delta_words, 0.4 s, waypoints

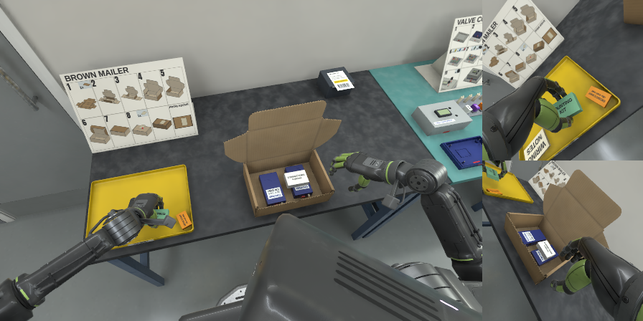R 296 689 376, -17 98 12, -69 -20 69, 56, tips 15 11 125, 21 82 126, 4 82 125, -13 82 121, -27 85 109. L -271 778 300, -1 100 0, 5 0 -100, 40, tips 15 -19 124, 24 -73 125, 6 -74 125, -10 -41 57, -21 -41 52. Base. Camera 848, -1 84 54, 100 1 0

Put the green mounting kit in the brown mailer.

R right 0 close 1t500499500i500500500m500499500r500500500l500501500 L right 50 up 24 away 14 cw 23 close 15t501480496i499511498m500510497r500499499l500500499 B500500500
